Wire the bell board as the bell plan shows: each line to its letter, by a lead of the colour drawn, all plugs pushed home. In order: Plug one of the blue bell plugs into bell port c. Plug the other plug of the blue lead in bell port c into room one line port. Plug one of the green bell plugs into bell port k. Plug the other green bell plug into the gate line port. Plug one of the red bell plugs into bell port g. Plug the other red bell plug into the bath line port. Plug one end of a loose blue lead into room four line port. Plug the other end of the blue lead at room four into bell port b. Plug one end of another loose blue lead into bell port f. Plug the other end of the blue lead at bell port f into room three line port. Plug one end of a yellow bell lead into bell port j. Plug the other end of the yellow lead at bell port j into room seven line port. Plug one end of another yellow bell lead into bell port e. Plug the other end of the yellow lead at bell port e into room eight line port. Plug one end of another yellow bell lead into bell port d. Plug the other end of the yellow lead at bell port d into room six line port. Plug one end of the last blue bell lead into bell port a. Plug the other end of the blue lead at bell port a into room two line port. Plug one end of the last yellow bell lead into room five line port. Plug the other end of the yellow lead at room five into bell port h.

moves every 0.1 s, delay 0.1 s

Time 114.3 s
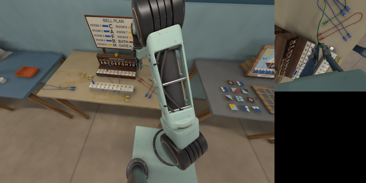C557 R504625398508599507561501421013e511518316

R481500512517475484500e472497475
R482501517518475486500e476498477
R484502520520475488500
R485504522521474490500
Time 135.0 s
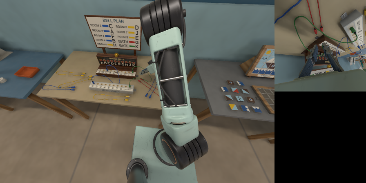C557 R513642401449575542436499424022e516523323

R499509499
R499502499
hold
hold
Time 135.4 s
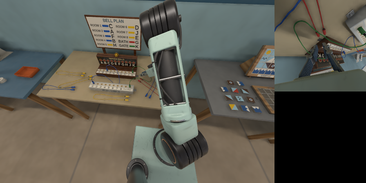C557 R514647402451573548430500429022e516526326

hold
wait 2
R500508500501499500500
R500516500501498501500
R500521500500498501500
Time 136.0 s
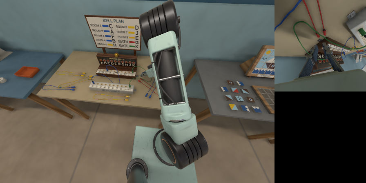C556 R514649402451573548431500428022e516527327

R500523501500498501500
R499521500501498500500
R500517500
R501513500500500500500
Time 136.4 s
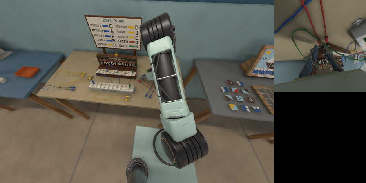C557 R514659402449572547433500426022e517534333

R501511500
R500507499
hold
hold
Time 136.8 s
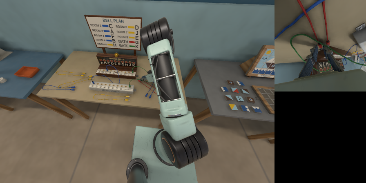C557 R514663402449572547433500426022e517538335

R500500500500500500478
hold
hold
hold
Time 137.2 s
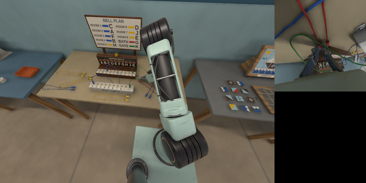C557 R514663402449572547433500426013e517538335

hold
hold
R500489500
R500476500
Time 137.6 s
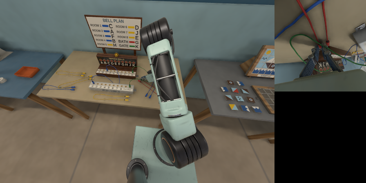C557 R514662401449572547433500426013e517538335

R499462500499498499500e498474481
R497453502499496499500e498469475
R491444504497491497500e500468472
R486441504496484495500e498473473
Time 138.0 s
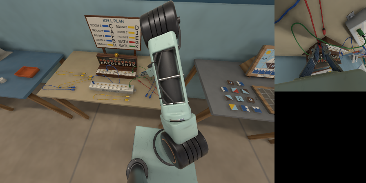C557 R513644402448573544436500423013e516527327

R482449502495477491500e493486482
R478463500494472488500
R476480497494469486500
R476493495496469486500
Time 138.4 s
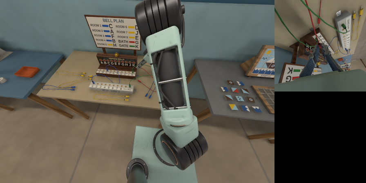C557 R504624402449584519467501406013e514520319

R475499493498469486500
R475500492500469486500e477515504
R475500493502469486500e475514500
R475500493503469486500e475511496
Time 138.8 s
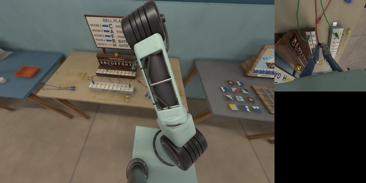C557 R493623399466594496514501401013e505526321

R476500494505470485500
R476500496507471485500
R476501499510471485500
R477501501512472486500
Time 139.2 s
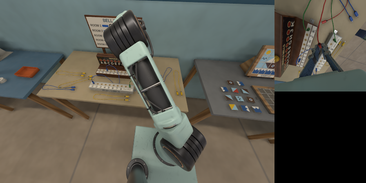C557 R483624397491599494557500418013e494529318

R477500505514473486500
R479500510517474486500e474500471
R481502516520476487500e473501468
R482503521523478488500
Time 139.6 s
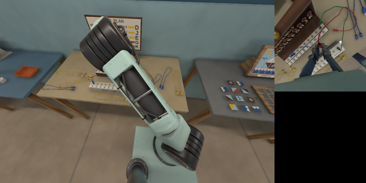C557 R473624400511598517585500447013e484529307

R483503527526479489500
R484506529527481490500
R487515525524483493500
R491524518521486496500
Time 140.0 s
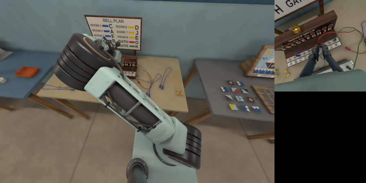C557 R465626412514582555597500475013e473532296

R497533510515491498500
R500537503509495499500
R502532500504498500500
R502523499
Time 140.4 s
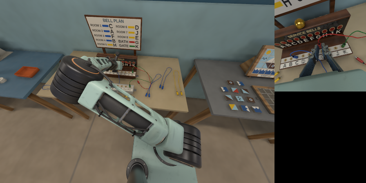C557 R464640415509569572599499488013e465542292

R502512499
R501505500
hold
hold
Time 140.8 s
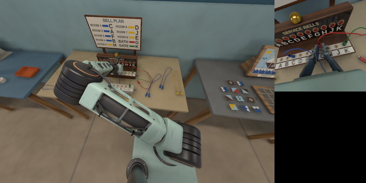C557 R464644415509569572599500488013e463545293

hold
hold
hold
R501500500
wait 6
R498502496501500500500
